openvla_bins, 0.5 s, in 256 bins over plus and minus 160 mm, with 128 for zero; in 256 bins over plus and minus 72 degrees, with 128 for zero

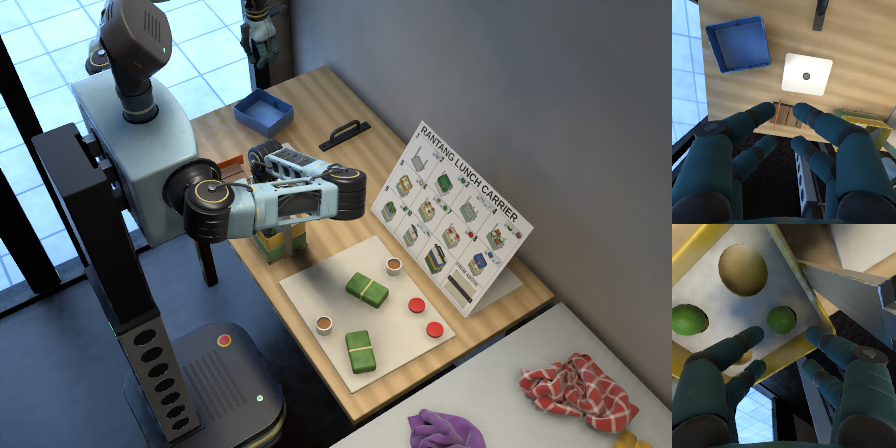R -188 -2 1796, -12 70 70, -2 70 -71, 37, tips 19 -26 131, 19 27 132, -19 26 132, -19 -26 131. L -195 -433 1845, 0 63 78, 68 57 -46, 15, tips 19 15 131, 19 -15 131, -19 -15 131, -19 15 131. Base. Camera 2312, 0 -63 -78

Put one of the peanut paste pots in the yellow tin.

137 146 89 140 119 110 82 128 128 128 128 127 128 128 128 128 128 128 128 128 128 128 128 128 128 34 128 128 128 128 128 128 128 128 128 128 128 128 128 128 128
